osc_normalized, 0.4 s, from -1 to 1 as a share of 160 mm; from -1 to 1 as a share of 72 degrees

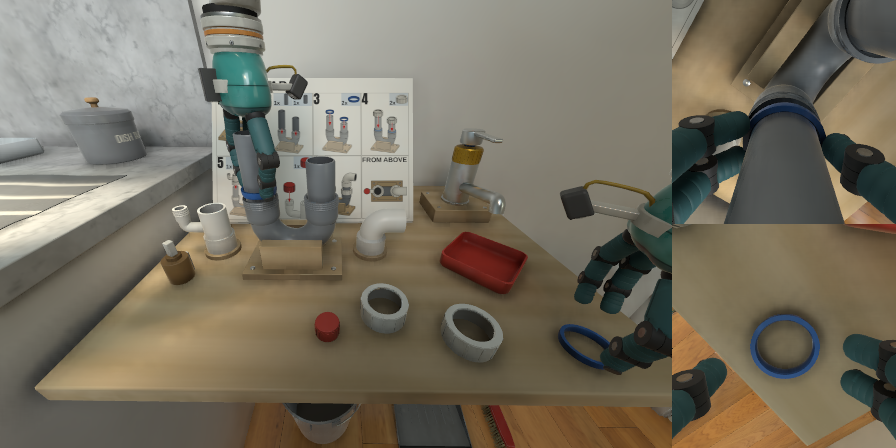R 358 -276 44, 1 0 -100, 82 -57 0, 67, tips 0 -42 145, 12 42 146, -12 41 146. L 513 113 137, -1 1 -100, -82 -57 0, 41, tips 0 31 145, 12 -27 146, -12 -27 146. Base. Head 1 31. Camera 198 1 256, 86 1 -51, 1 -100 0

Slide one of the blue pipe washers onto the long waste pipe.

[0.000, 0.000, 0.000, 0.000, 0.000, 0.000, -0.07, 0.000, 0.000, 0.000, 0.000, 0.000, 0.000, 0.000, 0.000, 0.000, 0.001, -0.001, -0.031, 0.000, 0.000, 0.000, 0.58, 0.000, 0.000, 0.000, 0.000, 0.000, 0.000, 0.000, 0.000, 0.000, 0.000, 0.000, 0.000, 0.000, 0.000]
